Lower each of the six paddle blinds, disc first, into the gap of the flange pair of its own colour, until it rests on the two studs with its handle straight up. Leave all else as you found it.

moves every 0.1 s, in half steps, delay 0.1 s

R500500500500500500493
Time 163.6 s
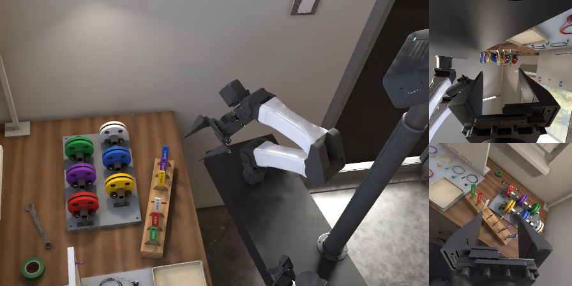C551 R519779466430557458436477574075 L567809387434546560440516422075

R493498506508500501500
R482496516523500501493
R470500520544494504500
R459504520566484509492
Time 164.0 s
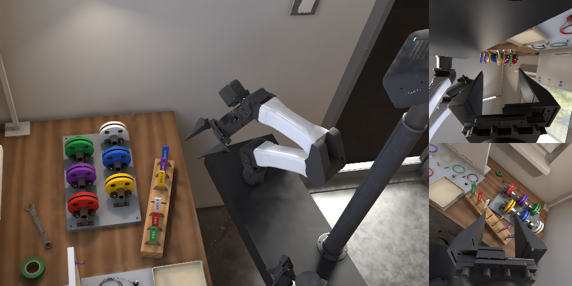C551 R519780465432560458435477572061 L567809387434546560440516422075

R450506511582470511500
R443512502595458512493
R438516493603446513500
R435516485603440518493
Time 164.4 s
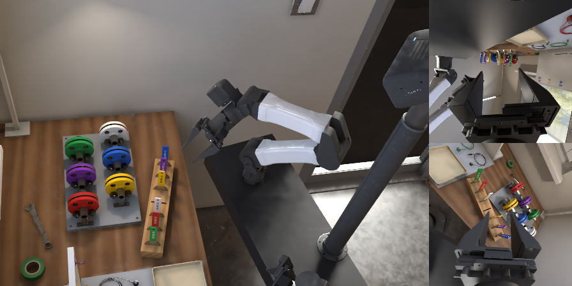C551 R515782462440571464423459548046 L567809387435546560440516422075

R433516484602436520500
R432514482599434523493
R431514479596432525500
R429514478595430527500
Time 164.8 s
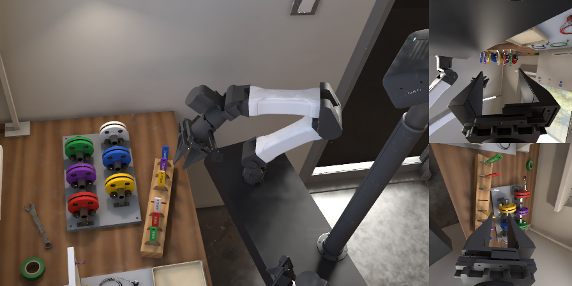C551 R509787455449583475415447498032 L567809387435546560440516422075

R430514477592430528500
R430518477591430530500
R431516473589430531500
R432514471586428532500
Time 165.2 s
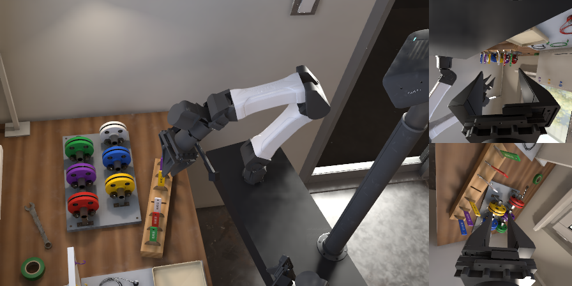C551 R504792449450586490429453447032 L567809387435546560440516422075

R429512468585428534500
R429512463583428535500
R438524463581430534500
R455542468579434529500
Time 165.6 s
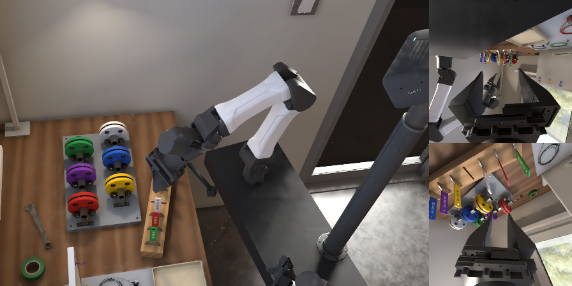C551 R498797443444583502459475412032 L567809387435546560440516422075

R471550472568442525500
R480550476554454521500
R494548484538468514500
R500540489521480507500
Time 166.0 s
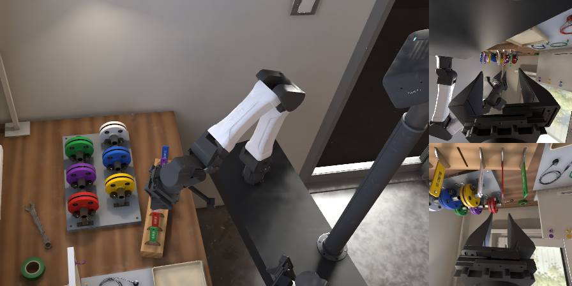C551 R496804437436576508488501401032 L567809387435546560440516422075

R498526495
R497516497
hold
hold
